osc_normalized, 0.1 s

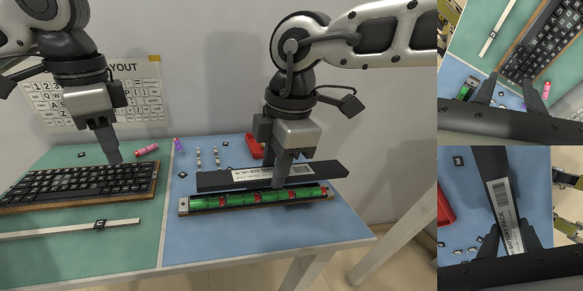R 389 40 80, 0 0 -100, -86 -51 0, 36. L 292 312 120, 1 0 -100, 60 80 0, 45. Base. Head 23 35. Camera 121 35 314, 75 32 -57, 39 -92 0

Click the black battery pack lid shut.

[-0.015, 0.021, -0.035, 0.000, 0.000, 0.000, 0.52, -0.018, 0.047, 0.004, 0.006, 0.003, 0.026, 0.19, 0.000, 0.000, 0.000, 0.000, 0.000]
